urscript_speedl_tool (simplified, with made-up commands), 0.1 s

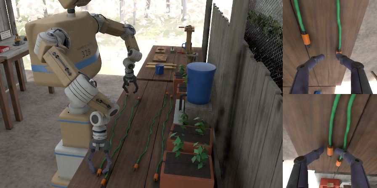R -187 793 929, -4 95 -31, 99 0 -11, 29, tips 0 -24 146, 0 22 146. L -75 769 1733, 3 96 27, -99 0 13, 31, tips 0 25 148, 0 -22 146. Base. Camera 809, 0 41 91, 100 0 0

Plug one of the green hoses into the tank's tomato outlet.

right: speedl(in_tool([-0.001, -0.004, 0.000, 0.00, 0.00, 0.00]), a=5)
right: rq_move(193)
right: set_thumb([0.000, 0.000, 0.000])
right: set_index([0.000, 0.000, 0.000])
left: speedl(in_tool([0.076, -0.110, -0.031, 0.04, -0.13, 0.00]), a=5)
left: rq_move(193)
left: set_thumb([0.000, 0.000, 0.000])
left: set_index([0.000, 0.000, 0.000])
set_base([0.000, 0.000, 0.00])
